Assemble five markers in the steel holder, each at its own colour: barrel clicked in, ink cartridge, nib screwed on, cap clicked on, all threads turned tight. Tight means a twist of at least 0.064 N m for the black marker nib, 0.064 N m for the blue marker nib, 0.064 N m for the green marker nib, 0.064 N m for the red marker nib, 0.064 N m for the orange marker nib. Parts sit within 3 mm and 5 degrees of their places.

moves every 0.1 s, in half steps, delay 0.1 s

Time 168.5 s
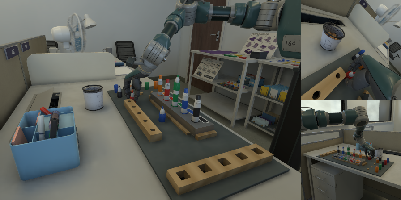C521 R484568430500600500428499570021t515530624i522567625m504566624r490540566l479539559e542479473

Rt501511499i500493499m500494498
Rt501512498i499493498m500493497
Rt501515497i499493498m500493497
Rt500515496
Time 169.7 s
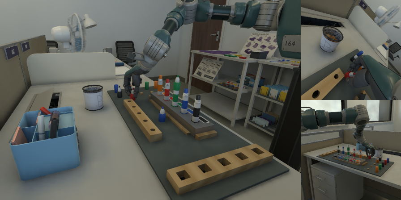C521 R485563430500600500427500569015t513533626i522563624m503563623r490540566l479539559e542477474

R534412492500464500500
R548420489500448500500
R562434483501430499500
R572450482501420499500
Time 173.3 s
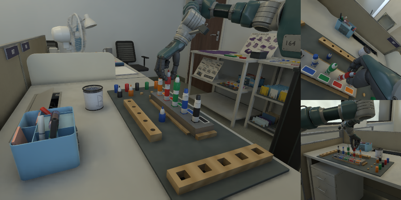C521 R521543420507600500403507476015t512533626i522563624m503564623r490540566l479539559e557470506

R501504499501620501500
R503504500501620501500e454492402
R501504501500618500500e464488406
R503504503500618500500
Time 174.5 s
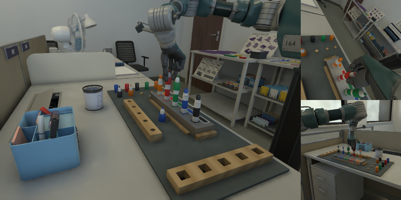C521 R519543421495600496566507574015t512533626i522562624m503564623r490540566l479539559e542471469

R506504500499618499500
R506504500499620499500
R506504500499620499500
R506504500499618499500
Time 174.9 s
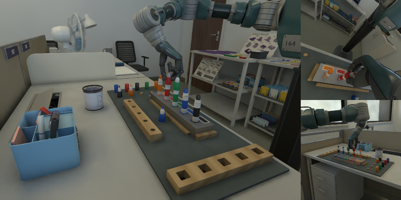C521 R520543421493600501600507500015t512533626i522562624m503564623r490540566l479539559e543474477

R506504500500618500500
R504504499500620500500
R504504499499616499500
R503502500497600500500
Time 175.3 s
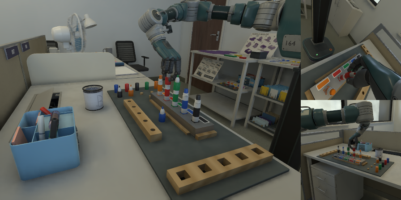C521 R520543421496600506566508425015t512533626i522562624m503564623r490540566l479539559e549475494

R503502500497578500500
R504502499499546499500
R503502497500518500500
R503504497500504500500
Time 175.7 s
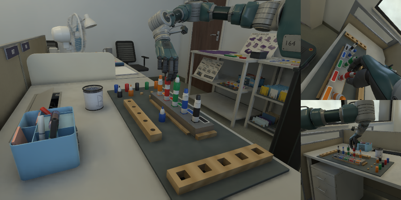C521 R521543421500600507526506404015t511533626i522562624m503564623r490540566l479539559e556475505

hold
Rt502512497i499496499m500494498
Rt501504499i500499499m500498499
Rt500499500i500501500m500501500
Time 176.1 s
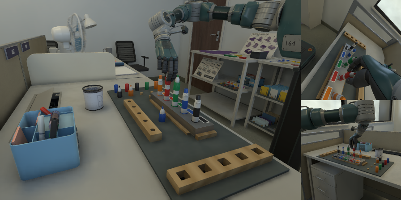C521 R521543421499600506525506403015t511533626i522563624m503564623r490540566l479539559e556475505

R503502500t500499500i500501500
Rt500499499i500502500m500502500
Rt500498499i500503500m500503500
Rt501494500i500507501m500507501
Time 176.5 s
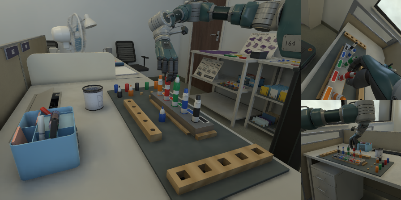C521 R521544421500600507525506403019t511530625i522564624m503566623r490540566l479539559e556475505

Rt502489499i501509501m501510502
Rt503493499m502507502
Ri501502500m502503501
R503498500500496500500t502500500i501498501m502499501
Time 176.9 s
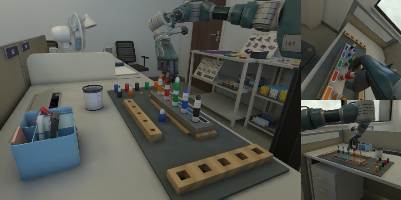C521 R521544421500600506525506403037t514522624i523573625m505575625r490540566l479539559e556475505

R503500500500472500500t501501500m501497500e487498482
R503500500500442500500i500498500m501496500
R500498497500414500500
R501498499500394500500
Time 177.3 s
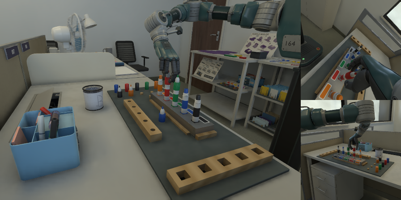C521 R521544422498600506551506414034t515522624i524571625m506572625r490540566l479539559e554475501

R501498499499384499500
R501500499499382499500e462502414
R501500499501382499500
R501498499503382500500
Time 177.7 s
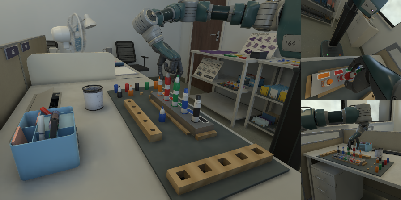C521 R520544421495600501598505478033t515522624i524570625m506571625r490540566l479539559e546476485

R501498499503382500500
R500498497501382499500e489478438
R500498497503382500500e495462446
R500498497503382500500
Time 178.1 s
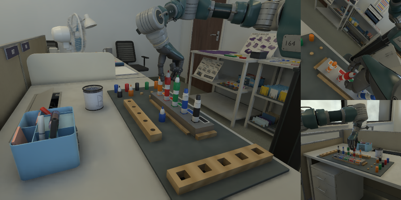C521 R519544421497600497581504559033t515522624i524570625m506571625r490540566l479539559e542474471

R503498497503382500500e502472482
R503500497503382500500
R503498497503384500500
R503498497503384500500
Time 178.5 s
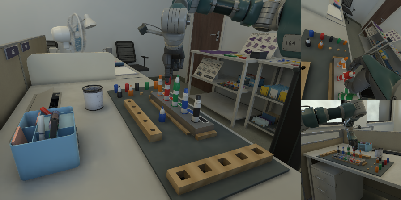C521 R520543420500600497509503600033t515522624i524570625m506571625r490540566l479539559e542467467

R503498497501384501500e514476540
R504500499501384501500e517488559
R504498499503382500500
R504498499503382500500
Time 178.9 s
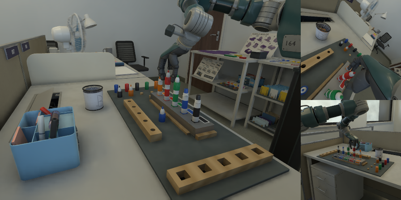C521 R520543420502600498432502573033t515522624i524570625m506571625r490540566l479539559e545463475

R504498499501384501500
R506500500500384503500
R504500501500386503500
R503498503499390501500
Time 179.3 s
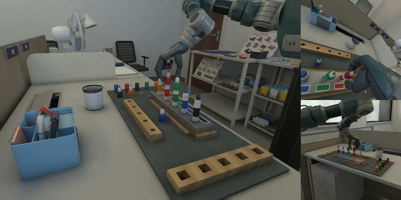C521 R521543420501600500400501497033t515522624i524570625m506571625r490540566l479539559e552464495

R501498501499404501500e552538581
R500498500499422501500e539546560
R500500500499454501500
R499498501497482500500
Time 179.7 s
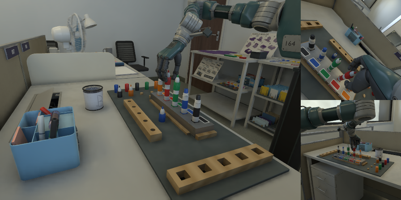C521 R521543420500600501422500438033t515522624i524570625m506571625r490540566l479539559e561472511

hold
hold
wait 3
R504502499
R504502499503500500500
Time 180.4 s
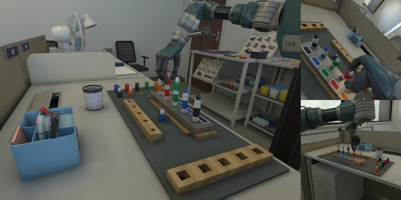C521 R521543420500600499424500435033t515522624i524570625m506571625r490540566l479539559e563473513

hold
R501498499500500500500
hold
R503498500t501508501i498497501m498496501
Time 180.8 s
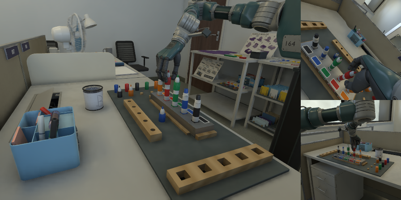C521 R521543420500600500424500435033t515522624i524570625m506571625r490540566l479539559e563473512

Rt500509500i499493498m498492497
Rt501510500i499492498m498492497
Rt501511499i499492498m499492497
Rt501511499i499494499m499493497
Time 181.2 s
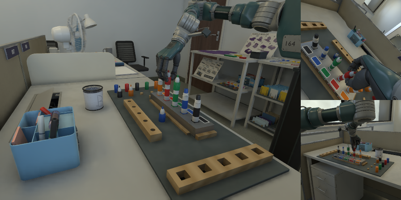C521 R521543421500600500424500435019t515530625i522565624m504565623r490540566l479539559e563473512

Rt501514497i499494499m500493497
Rt501515496m500493496
Rt500515496m501493497
Rt499515496
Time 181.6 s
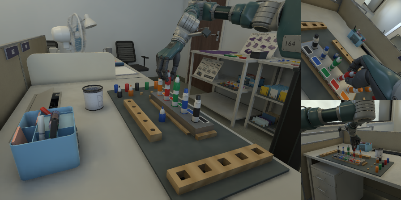C521 R521543421500600500424500435015t516533625i522564624m503563623r490540566l479539559e563473512

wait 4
R501498499
hold
hold
R501498496500528500500
R501500496500558500500
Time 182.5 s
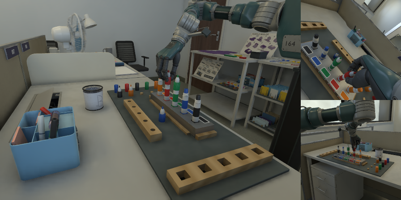C521 R521543421501600500423501437015t515533626i522564625m503563623r490540566l479539559e563473512

R503500494501586501500e461512455
R501500496501604501500
R501500496500614503500
R500500497500616503500e443490399
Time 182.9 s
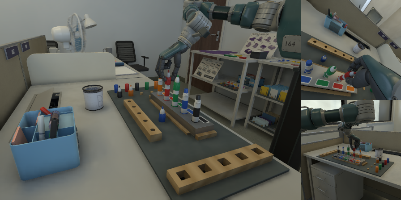C521 R521543420501600500400501495015t515533626i522564625m503563623r490540566l479539559e555474503

R500500497501616501500e450488395
R500500497501614499500
R501500499501614499500e471484405
R501500501501616499500e481462407
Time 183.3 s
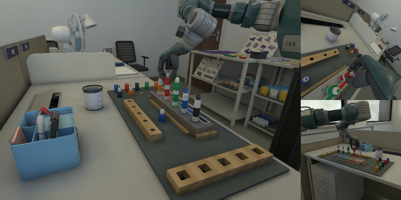C521 R520544420500600499429501570015t514533626i522564625m503563623r490540566l479539559e545473483

R501498501503616500500e489454415
R500498500501616501500e493480439
R500498500500614500500
R501500501500614500500
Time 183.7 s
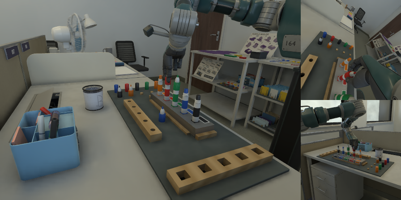C521 R519544420500600500504500600015t514533626i522564625m503564623r490540566l479539559e542466466

R503500500500614500500
R504498501500614500500e497522508
R504498501499614501500
R504500501499614501500
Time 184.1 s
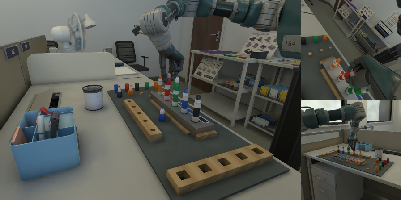C521 R519544421500600500576500565015t515533626i522564625m503564623r490540566l479539559e541471465

R504500501499614499500
R504498501499614499500
R504500501500614500500
R504500501500614500500
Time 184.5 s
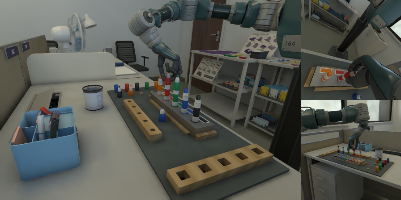C521 R519544421500600500599500488015t515533626i522564625m503564623r490540566l479539559e543474477

R504498501499614501500
R503500500499610501500
R503500500497596500500
R504498499499576499500
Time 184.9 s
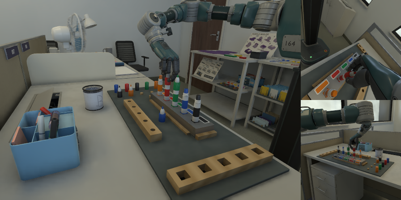C521 R520544421500600501560501420015t514533626i522564625m503564623r490540566l479539559e550475496

R503498500500544500500
hold
hold
hold
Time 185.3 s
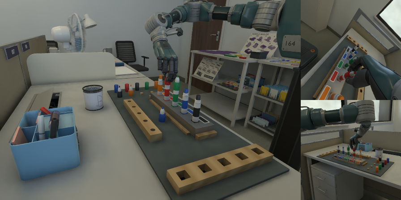C521 R520544421500600501537501407015t515533626i522564625m503564623r490540566l479539559e555475504

Rt500507498i500497499m500496498
Rt500499500i500499500m500499500
Ri500501500m500501500
R503500497500496500500t500499500i500502500m500502500
R501500499500472500500t500499500i500503500m500502500e485496476
R501500499500444500500t500498500i500503500m500503500
R501498496500416500500t500490499i500508500m501509501
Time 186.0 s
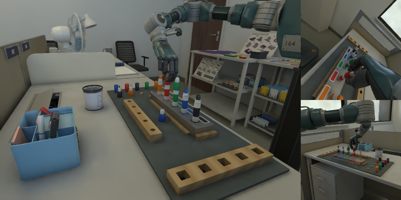C521 R520544421500600500544500410020t515531626i522566625m503566623r490540566l479539559e554475502

R501498496500396500500t500491499i501506501m502509502
R501498496500386500500t500494499i501503501m502506502
R503500497501386501500i501499500m502500500
R503498497503386500500i501498500m501498500e472496409
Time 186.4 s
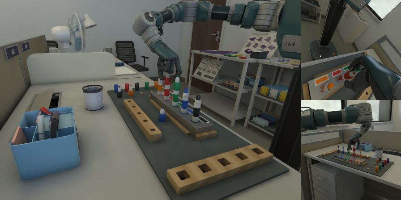C521 R519544421500600500591500459037t515522625i523573626m505575625r490540566l479539559e546476486

R503498497503384500500m501496500
R503498497503384500500
R503500497501386501500e492480443
R503498497501386501500t500501500e499460453
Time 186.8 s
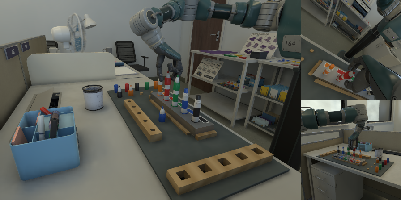C521 R519544421500600500592500539034t515522625i524571626m506571625r490540566l479539559e541475470

R503498497501386501500
R504498499501386501500e504468487
R504500499501386501500
R506498497501386501500
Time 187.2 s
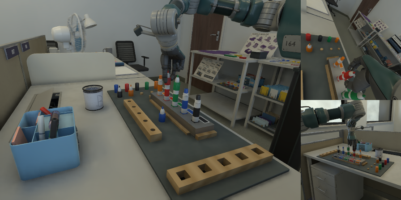C521 R519544420500600500534500594033t515523625i524571626m506571625r490540566l479539559e542467464

R506498497503386500500
R504498499503386500500
R503500500500386500500
R503498500500386500500
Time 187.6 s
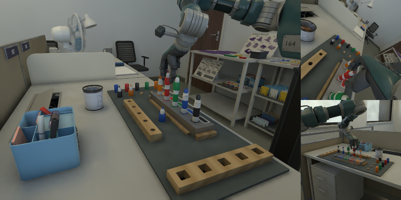C521 R520544420500600500453500588033t515523625i524571626m506571625r490540566l479539559e544462470

R504498501500386500500
R506500500500386500500e538528612
R504500501500386500500e547546622
R503500503501390501500
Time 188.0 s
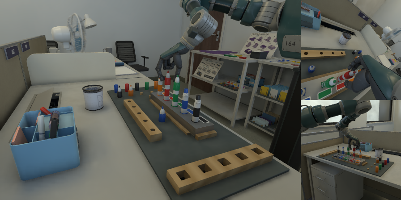C521 R521544420501600500403501525033t515523625i524571626m506571625r490540566l479539559e550463489

R501498501500392500500
R501498501500406500500e550532577
R499496501499424501500
R499498501497456500500
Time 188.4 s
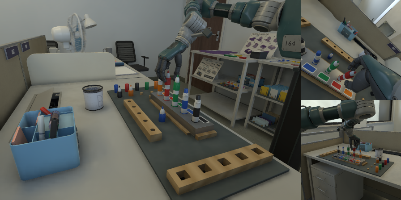C521 R521544420500600501412501452033t515523625i524571626m506571625r490540566l479539559e560470509

R499498499497484500500
R501500499
R503500500500500500500
hold
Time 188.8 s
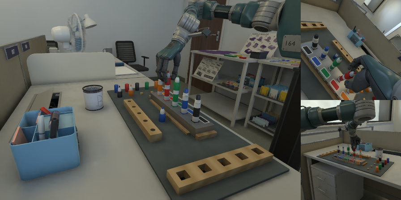C521 R521543420500600500424500435033t515523625i524571626m506571625r490540566l479539559e562472512

hold
Rt501506500i497495500m498495500
Rt501510500i499496500m498493498
Rt501510500i499492498m498492497
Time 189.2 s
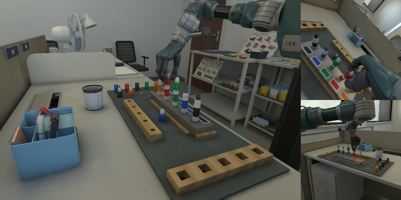C521 R521543420500600500424500435028t515526625i522569626m505568625r490540566l479539559e563472512

Rt501510499i500492498m499492497
Rt501512498i499492498m499493497
Rt501515497i499492498m500493497
Rt500515496m501493497
Rt499515496m501493497
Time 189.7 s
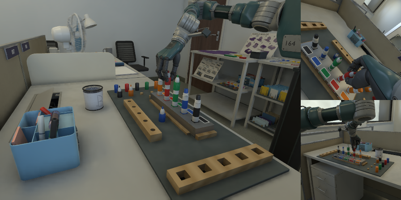C521 R521544420500600500424500435015t516533625i522563625m503563623r490540566l479539559e563472512

Rt498516496
hold
hold
hold
R501500499500528500500
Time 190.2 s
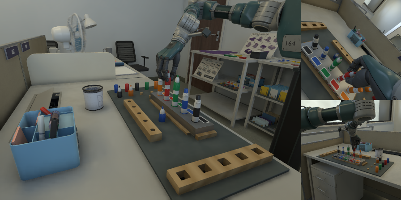C521 R521543420500600500424500435015t515533626i522563625m503564623r490540566l479539559e563472512

R501500499500558500500
R501500496501586501500e462510459
R501500496501602501500
R501502496500612500500
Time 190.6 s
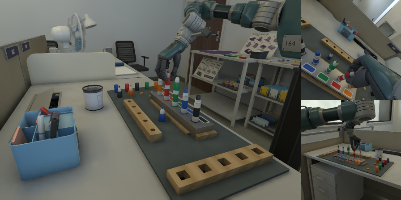C521 R521543420501600500406501466015t513533626i522563625m503564623r490540566l479539559e558472507

R501500496500616500500
R500500497501616501500e450488392
R501500499501614501500
R503500500501614501500e471488408
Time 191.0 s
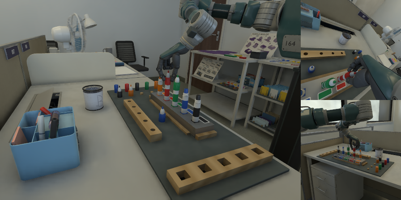C521 R520544420501600499411501545015t513533626i522563624m503564624r490540566l479539559e547472487

R501502501501616499500e481474412
R500500500500616500500e489466424
R501500501500614500500e493480439
R501500501500614500500e495494455
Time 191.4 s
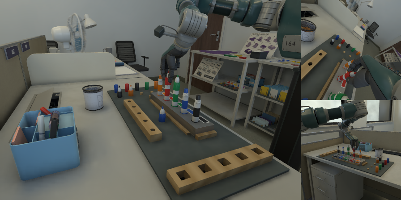C521 R519544420500600500473500596015t513533626i522563624m503564624r490540566l479539559e542467470

R501500501500614500500
R503500500500614500500
R504500501499614499500
R504500501499614499500e500522525
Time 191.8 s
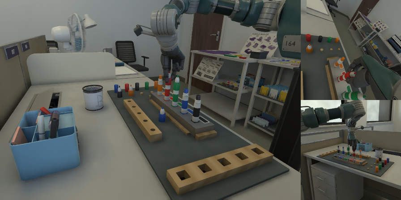C521 R519544421500600500552500585015t513533626i522563624m503564624r490540566l479539559e541469464

R504500501500612500500
R504500501500612500500
R504500501500614500500
R504500501500614500500
